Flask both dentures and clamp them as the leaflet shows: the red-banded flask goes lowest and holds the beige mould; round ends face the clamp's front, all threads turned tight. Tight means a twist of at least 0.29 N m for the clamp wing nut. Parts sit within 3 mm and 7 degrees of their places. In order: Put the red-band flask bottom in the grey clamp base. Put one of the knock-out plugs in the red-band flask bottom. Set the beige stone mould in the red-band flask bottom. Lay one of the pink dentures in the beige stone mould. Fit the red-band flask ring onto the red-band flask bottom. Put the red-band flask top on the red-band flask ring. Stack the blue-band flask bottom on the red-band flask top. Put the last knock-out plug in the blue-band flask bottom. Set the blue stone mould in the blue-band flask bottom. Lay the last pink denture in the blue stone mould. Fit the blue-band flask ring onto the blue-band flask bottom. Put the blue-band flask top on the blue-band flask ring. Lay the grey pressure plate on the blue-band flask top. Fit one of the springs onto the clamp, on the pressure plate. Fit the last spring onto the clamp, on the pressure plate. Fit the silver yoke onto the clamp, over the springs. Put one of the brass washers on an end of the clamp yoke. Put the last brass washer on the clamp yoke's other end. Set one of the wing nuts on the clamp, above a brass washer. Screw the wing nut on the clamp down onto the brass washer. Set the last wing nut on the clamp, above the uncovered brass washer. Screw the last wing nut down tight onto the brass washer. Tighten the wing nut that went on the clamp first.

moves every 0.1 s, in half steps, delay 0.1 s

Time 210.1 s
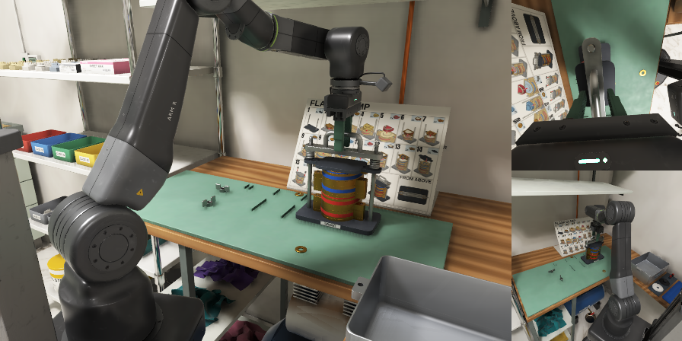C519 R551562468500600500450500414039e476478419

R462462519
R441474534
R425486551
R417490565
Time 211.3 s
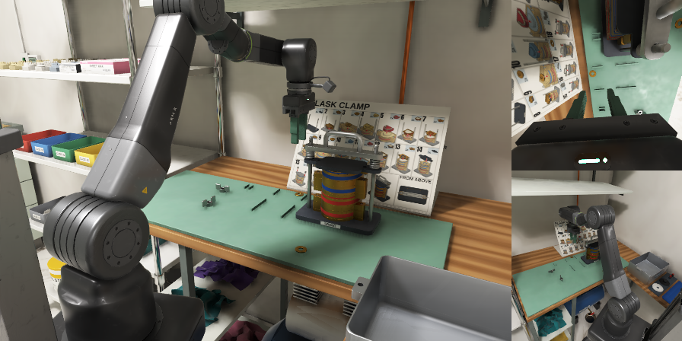C519 R529571506500600499450499414039e470485438

R504604510
R500600504
R498578499
R499552497
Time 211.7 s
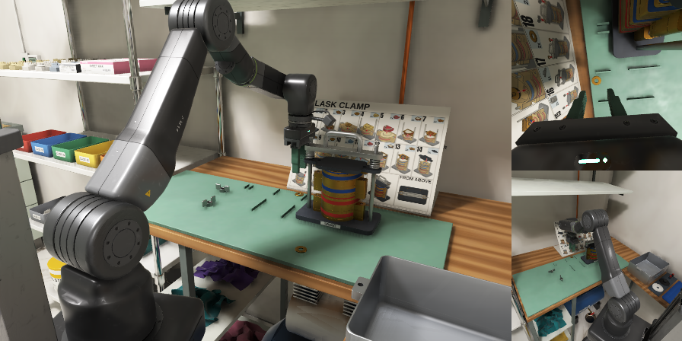C519 R530593509500600499450499414039e475493446

R499524497
R499508497
hold
hold
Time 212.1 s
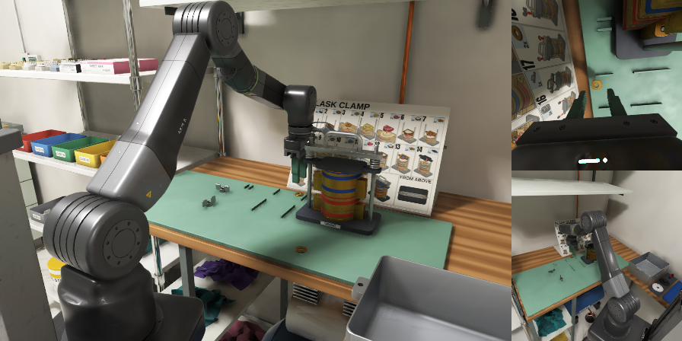C519 R531598508500600500450500414039e476495448

R498512499
R498528499
R498540499
R497544497
R497538497
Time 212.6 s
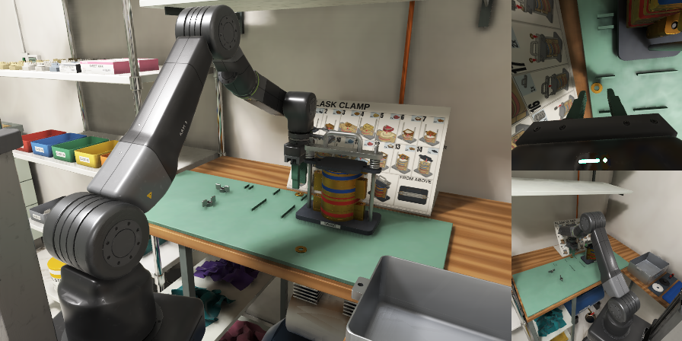C519 R531604509500600500450500414039e477497450

R498524499
R498510499
hold
R499498497500500500461
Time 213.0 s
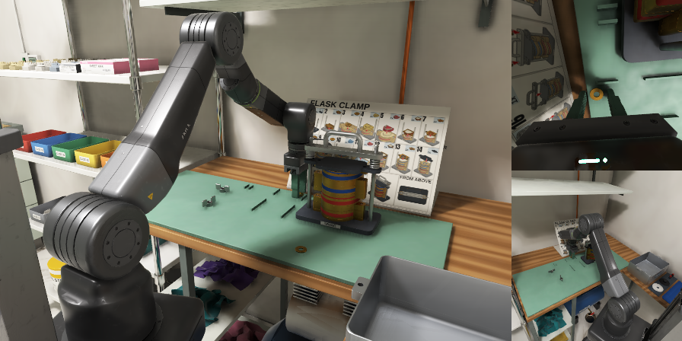C519 R531610508500600500450500414039e478500452

hold
hold
R496500498
hold
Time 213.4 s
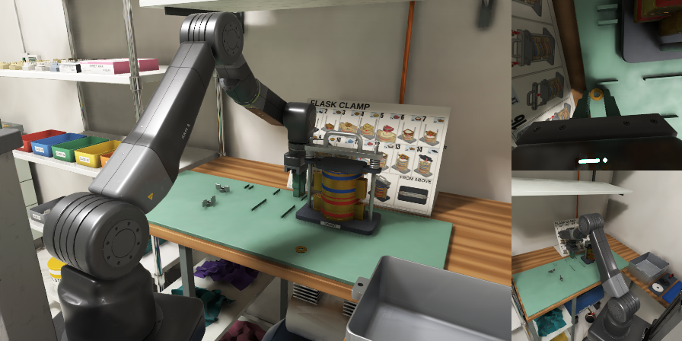C519 R531610508500600500450500414025e478500452

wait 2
R499482497
R498460495
R495430485
R494410474
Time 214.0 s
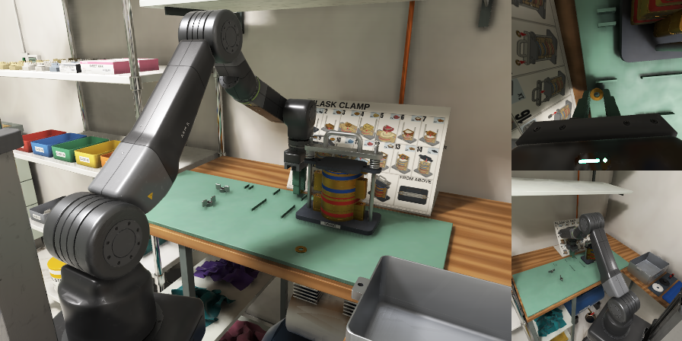C519 R531606508500600500450500414025e477498450

R493398465
R493394458500500500500
R495394455
R496394453
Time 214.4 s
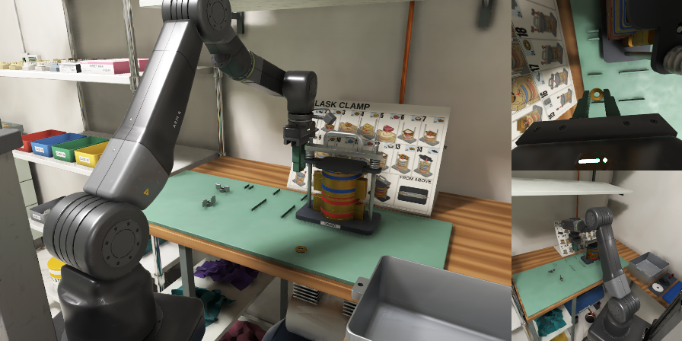C519 R530585501500600500450500414025e472487439

R500396448
R504400443
R508414438
R511430435
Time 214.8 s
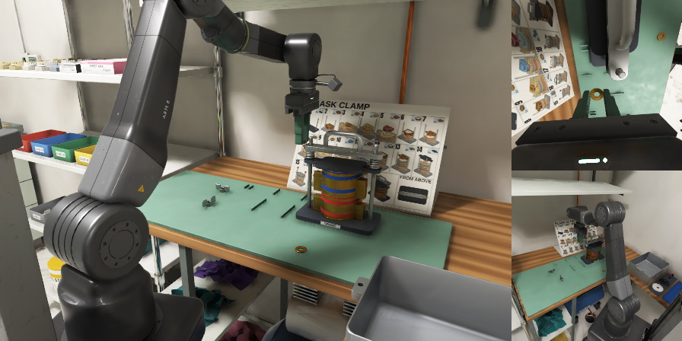C519 R530563490500600500450500414025e467478426

R514456445
R512482460
R507506479
R501520492
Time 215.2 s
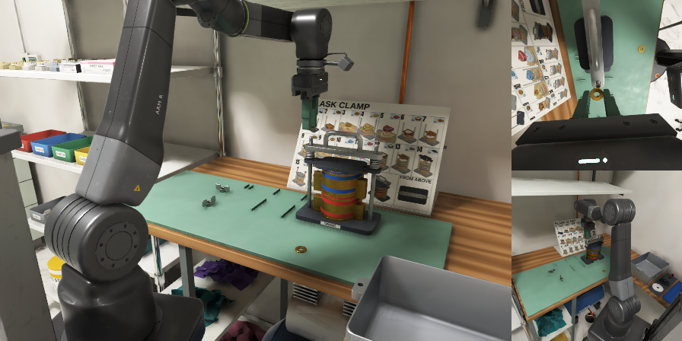C519 R533553479500600500450500414025e466474418

R499516497
hold
hold
R496498498
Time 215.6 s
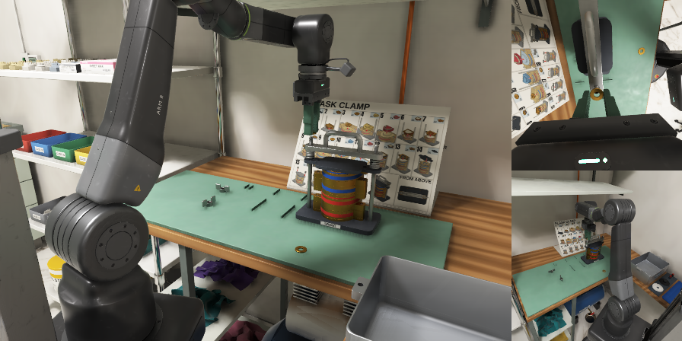C519 R534556478500600500450500414025e466474419

R496500498
R498504499
R498508499
R498510499
R499510497
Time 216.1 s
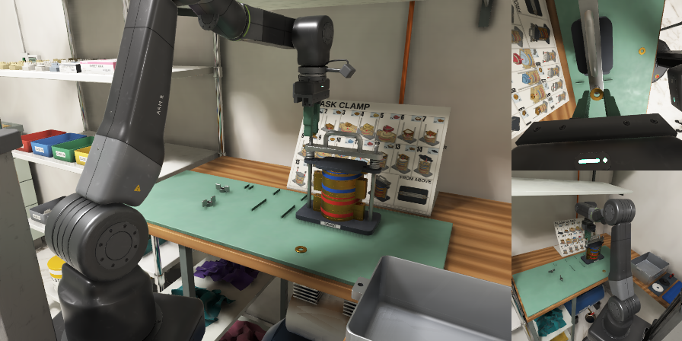C519 R534557478500600500450500414025e466474419

R497510497
R497510497
R496508498
R498508499
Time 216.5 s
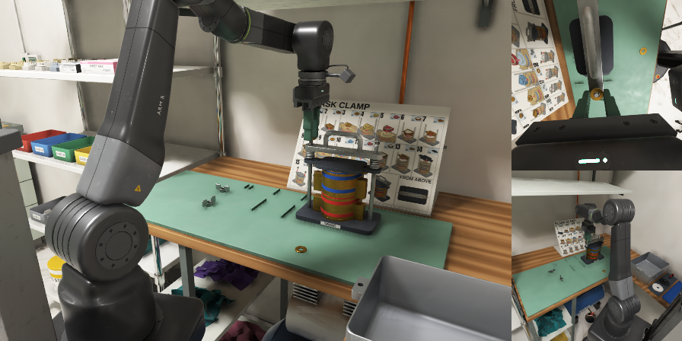C519 R534560478500600500450500414025e467475419

R498510499
R498510499
R497510497
R497510497
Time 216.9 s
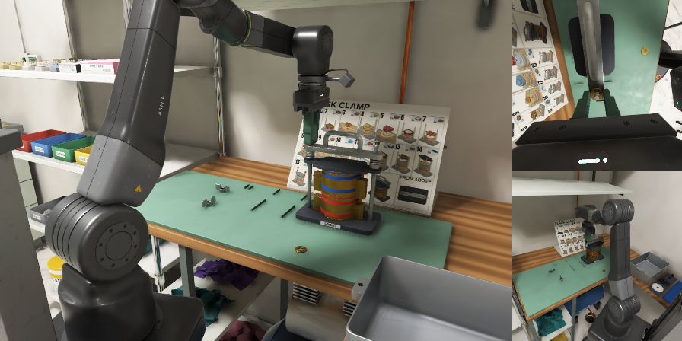C519 R534562478500600500450500414025e467475420

hold
R498502499
hold
hold
R498498499
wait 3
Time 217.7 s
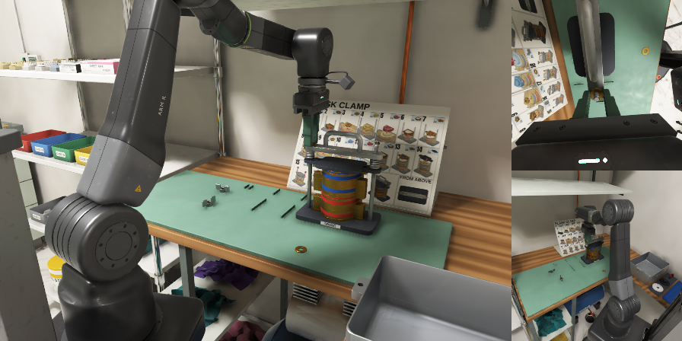C519 R534563478500600500450500414025e467475420

R499498497500500500510
hold
hold
R496498498
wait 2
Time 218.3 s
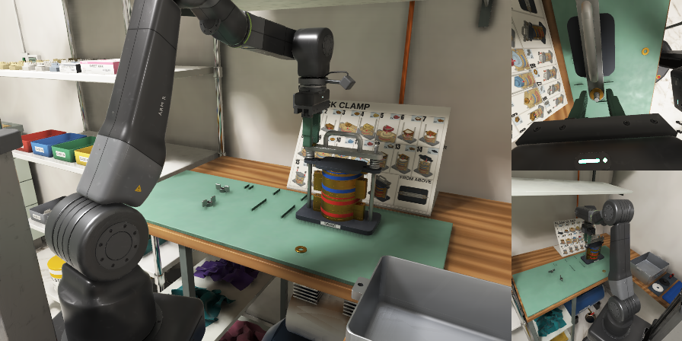C519 R534563478500600500450500414035e467475420

R498494499
R498480499
R496468494500500500505
R492464482
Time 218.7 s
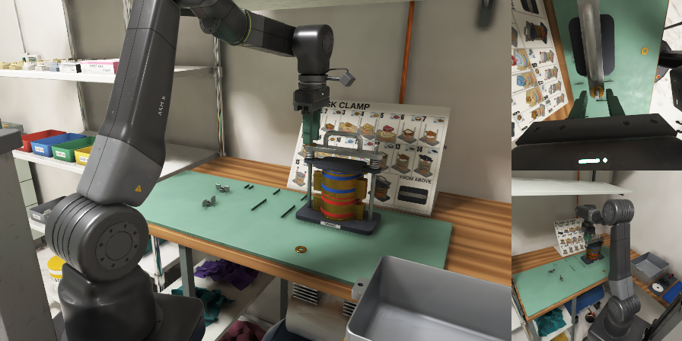C519 R534560478500600500450500414035e467475420

R487468462
R479476435
R476490412
R475510399
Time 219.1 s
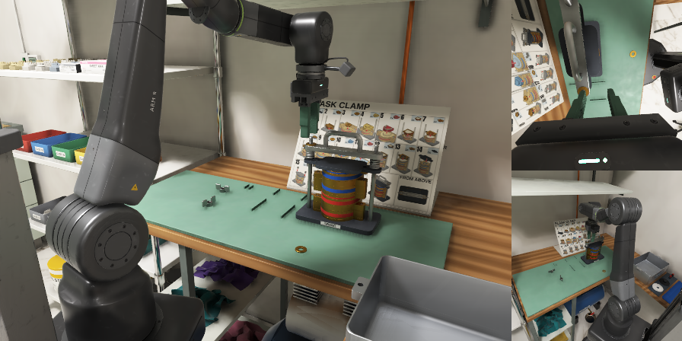C519 R531555468500600500450500414040e463471413

R475530397
R476546401
R479558409
R484564418
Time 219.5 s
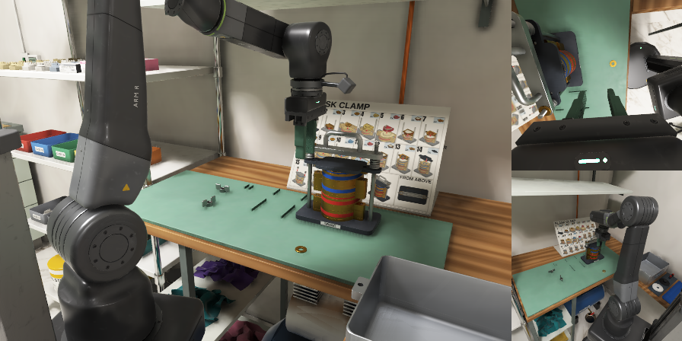C519 R526563446500600500450500414040e456467400

R487570432
R489586452
R493598469
R496598483
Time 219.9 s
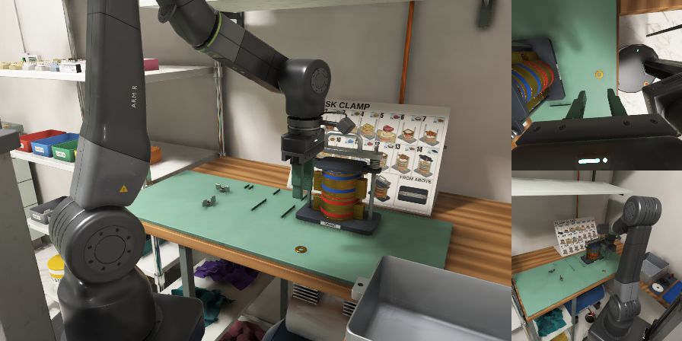C519 R524580433500600500450500413040e457467398

R497586492
R497562497
R498536499
R498514499
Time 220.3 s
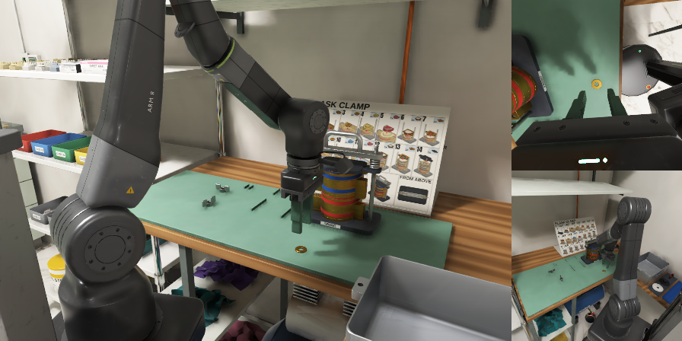C519 R524597431500600500450499414040e466470405

R498502499
hold
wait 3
R499500502
hold
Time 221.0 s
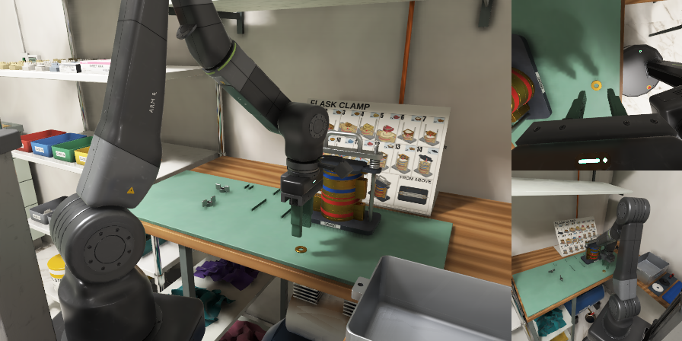C519 R524598431500600500450500414040e467471406

hold
hold
R496512498
R496528500
R497542501
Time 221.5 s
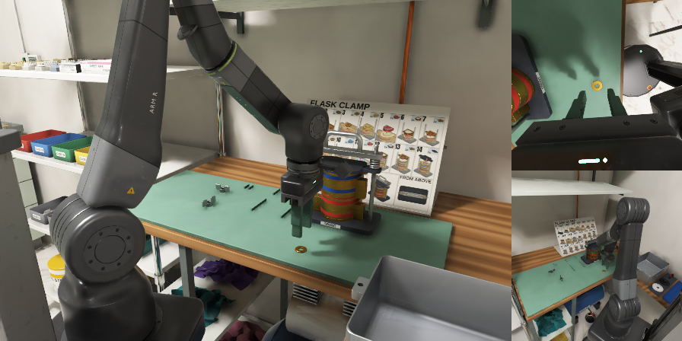C519 R524599431500600500450500414040e468471407

R498546499
R498538499
R498524499
R498512499
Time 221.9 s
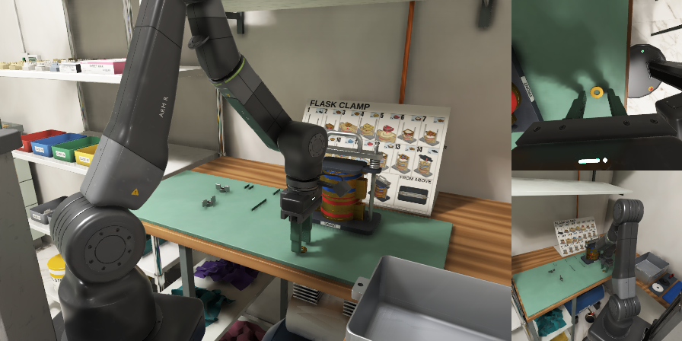C519 R524608431500600500450499414040e474474412

hold
R498500499500500500460
hold
hold
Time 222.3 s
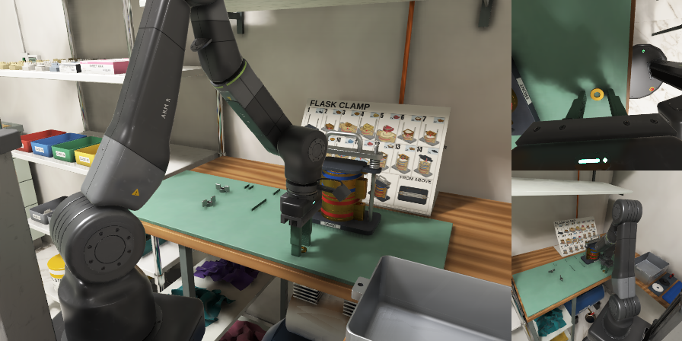C519 R524610431500600500450500414040e475475412

hold
hold
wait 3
R498482499
R498460499
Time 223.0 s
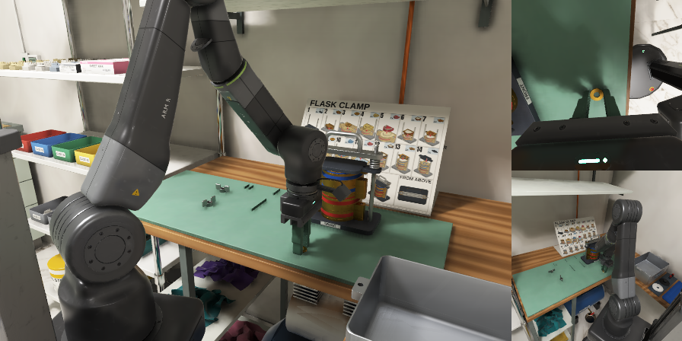C519 R524610431500600500450499414025e475475412

R504432502
R514412503
R533406509
R550408516500500500500
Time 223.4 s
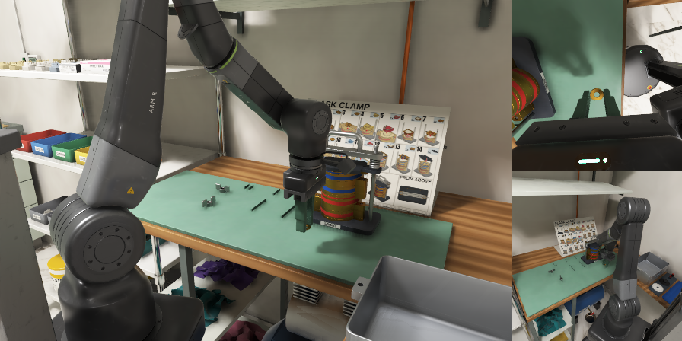C519 R526594432500600500450500414025e467471406

R560410522
R565410527
R568412534
R572418540
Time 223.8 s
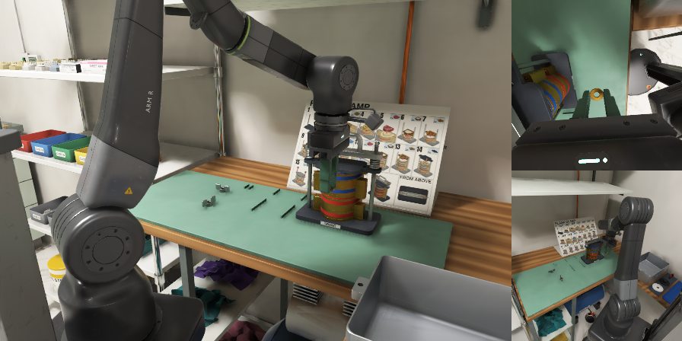C519 R540574437500600500450500414025e466470403

R574426546
R577432549
R579444556
R573456558
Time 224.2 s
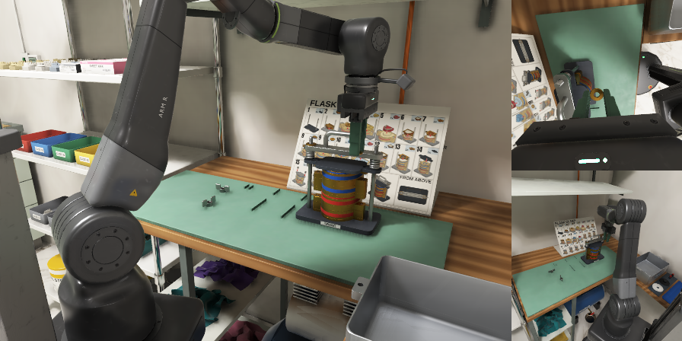C519 R557558448500600500450500414025e474474409

R557472550
R539488536
R520506519
R504520506
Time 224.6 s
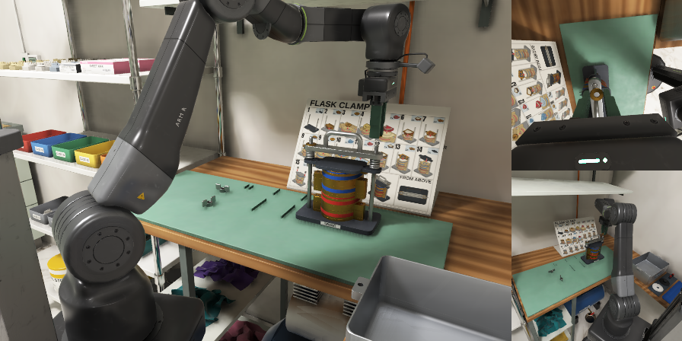C519 R568553458500600500450499414025e485481417

R498514499
R496504498
hold
hold
